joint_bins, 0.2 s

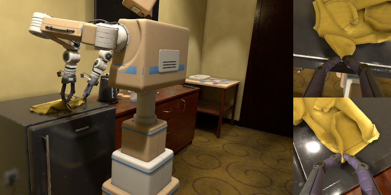R joints 91 2 -119 72 -37 4 -167, 484 6 890, 21 39 -90, 88 -48 0, 0, tips 0 -9 147, 0 6 148. L joints 100 25 -111 111 -72 -8 -86, 387 204 926, 16 3 -99, 17 -99 0, 0, tips 0 7 147, 0 -9 148. Torso joints 548. Base. Camera -649 954 1232, 55 -81 -22, -82 -57 5

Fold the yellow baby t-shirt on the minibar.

128 129 128 130 129 128 127 0 128 128 128 128 128 128 122 130 127 134 130 125 133 0 128 128 128 128 128 128 128 128 128 128
